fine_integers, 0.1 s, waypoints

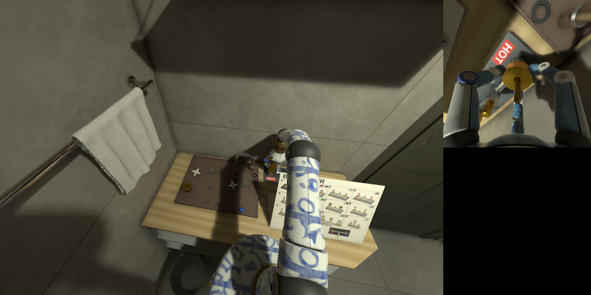R 654 -43 71, -3 0 -100, 99 17 -3, 47, tips 0 -31 146, 29 14 146, -25 17 146. Base. Camera 20 165 833, 70 13 -71, 18 -98 0
65380,-4343,7070,-20091,-23825,269,4663,0,-3113,14638,2902,1388,14601,-2519,1744,14582,0,0,0

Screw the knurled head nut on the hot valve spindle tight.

65380,-4343,7070,-21573,-22507,236,3114,0,-1434,14004,554,711,13699,-952,210,13779,-2,13,12
